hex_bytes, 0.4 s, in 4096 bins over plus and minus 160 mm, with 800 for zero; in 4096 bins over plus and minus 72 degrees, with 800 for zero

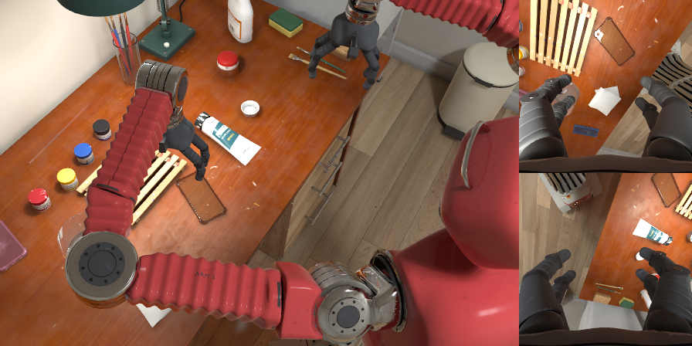R 207 793 792, -7 100 -2, -98 -7 17, 99, tips 18 -58 147, 18 57 147, -18 57 147, -18 -57 147. L -140 895 616, -1 100 0, 98 1 -19, 100, tips 18 58 147, 18 -57 147, -18 -57 147, -18 57 147. Camera 1122, 3 83 55, 100 -4 0

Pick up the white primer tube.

82285E88B760881BD669380086880180075D7FF80075D7FF8008A37FFC408639DE809800C0C4F48007E48018008147FF8008147FF8007EC7FF
